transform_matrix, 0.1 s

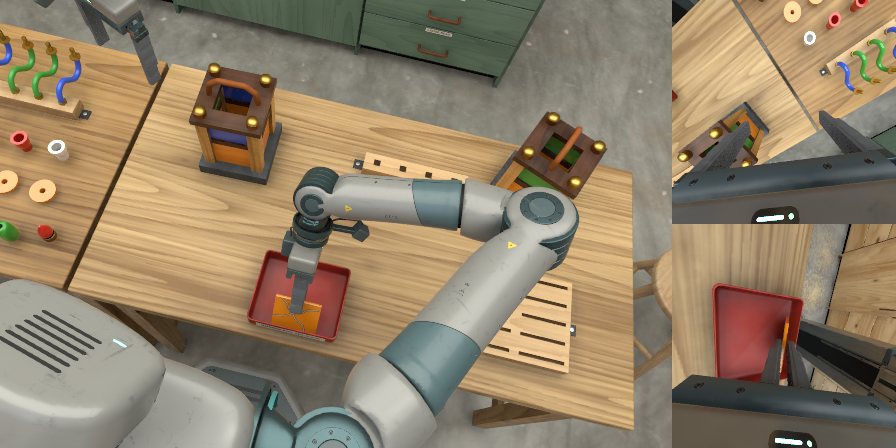R 330 -140 64, -50 0 -86, -86 1 50, 10. L 666 278 250, 0 0 -100, 43 90 0, 128. Base. Camera 74 -196 1053, 41 2 -91, 22 -97 8
right matrix: -0.009 -0.865 -0.502 0.330 -1.000 0.008 0.003 -0.140 0.002 0.502 -0.865 0.064; gripper: 0.010
left matrix: -0.901 0.435 0.002 0.666 0.435 0.901 0.001 0.278 -0.001 0.002 -1.000 0.250; gripper: 0.128
base: 0.000 0.000 0.000

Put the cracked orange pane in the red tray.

right matrix: -0.009 -0.864 -0.503 0.329 -1.000 0.009 0.002 -0.140 0.002 0.503 -0.864 0.064; gripper: 0.028
